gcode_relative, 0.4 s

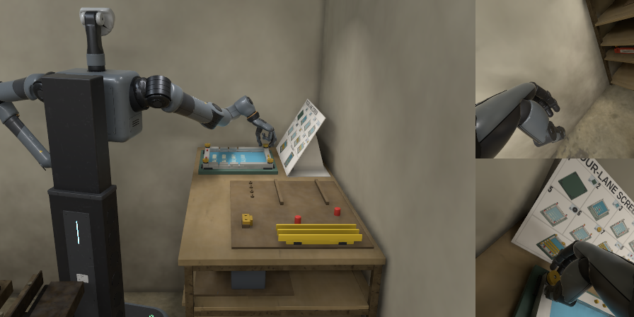R 678 -521 944, 0 0 -100, 10 -100 0, 30, tips 16 24 123, 26 70 124, 6 70 124, -13 40 62. L 290 262 787, 0 0 -100, -100 0 0, 30, tips 17 -24 124, 26 -70 125, 6 -70 125, -13 -41 66. Base. Camera -1522 -906 1597, 92 22 -31, 23 -97 1

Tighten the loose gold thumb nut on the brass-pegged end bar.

T1 G91 G1 X-0.9 Y-0.2 Z-0.2 A0.5 B-0.2 C34.4 S29.7
T1 M100 (middle) 0.0 1.1 0.0
T1 M100 (ring) 0.1 0.3 1.3
T2 G91 G1 X0.0 Y0.0 Z0.0 A0.0 B0.0 C0.0 S30.0
